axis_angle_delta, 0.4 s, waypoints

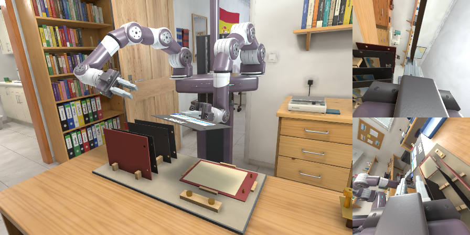R 501 -310 302, 25 92 -31, 60 -39 -70, 26. L 499 -118 206, 76 -61 22, -16 15 98, 1. Base. Camera 1210 -30 415, -94 -16 -29, -15 99 -6

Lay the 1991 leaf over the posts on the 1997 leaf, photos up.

right position: -8.5 -3.1 -3.3; rotation: -0.64 -0.72 0.27 31.7
left position: -1.2 3.8 -10.2; rotation: 0.13 0.67 0.73 17.2; gripper: 0.0
base: 0.0 0.0 0.0
